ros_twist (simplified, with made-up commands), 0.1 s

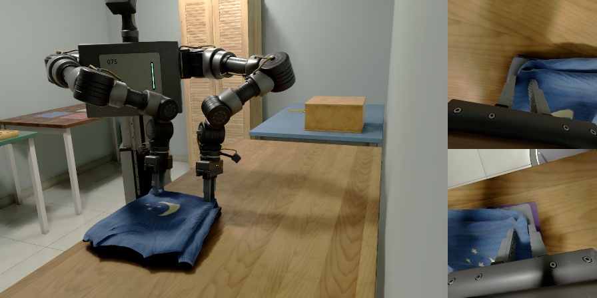R 337 75 66, 18 -10 -98, -86 46 -20, 24. L 430 242 64, 18 -9 -98, 86 -47 20, 24. Base. Camera 1561 165 527, -96 11 -26, 13 99 -4

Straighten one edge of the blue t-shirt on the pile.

right_twist: {linear: {x: -0.019, y: 0.007, z: 0.009}, angular: {x: 0.08, y: 0.13, z: 0.01}}
right_gripper: {position: 0.024}
left_twist: {linear: {x: -0.032, y: 0.017, z: 0.015}, angular: {x: 0.05, y: 0.17, z: 0.00}}
left_gripper: {position: 0.024}
cmd_vel: {linear: {x: 0.000, y: 0.000}, angular: {z: 0.00}}
